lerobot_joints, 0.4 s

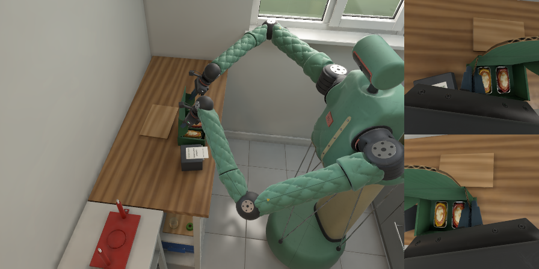R joints 95 75 -101 118 61 -62 53, 762 -453 168, 56 -3 -83, -3 -100 2, 3. L joints 63 5 -62 94 -143 91 43, 819 -237 167, 49 -24 -84, -46 -89 -2, 3. Torso joints 703. Base. Camera 836 855 1274, -7 -67 -73, -99 10 0
{"right_j1.pos": 95.1, "right_j2.pos": 74.7, "right_j3.pos": -100.8, "right_j4.pos": 118.0, "right_j5.pos": 60.6, "right_j6.pos": -61.9, "right_j7.pos": 52.8, "right_grip.pos": 3, "left_j1.pos": 62.9, "left_j2.pos": 5.2, "left_j3.pos": -62.3, "left_j4.pos": 93.7, "left_j5.pos": -143.0, "left_j6.pos": 90.6, "left_j7.pos": 42.8, "left_grip.pos": 3, "t1.pos": 703.4, "forward.pos": 0.0, "left.pos": 0.0, "turn_left.pos": 0.0}

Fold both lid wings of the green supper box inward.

{"right_j1.pos": 92.8, "right_j2.pos": 74.5, "right_j3.pos": -103.0, "right_j4.pos": 124.3, "right_j5.pos": 42.5, "right_j6.pos": -66.3, "right_j7.pos": 78.1, "right_grip.pos": 4, "left_j1.pos": 63.9, "left_j2.pos": 5.6, "left_j3.pos": -68.8, "left_j4.pos": 97.5, "left_j5.pos": -152.1, "left_j6.pos": 92.4, "left_j7.pos": 62.2, "left_grip.pos": 4, "t1.pos": 702.4, "forward.pos": 0.0, "left.pos": 0.0, "turn_left.pos": 0.0}
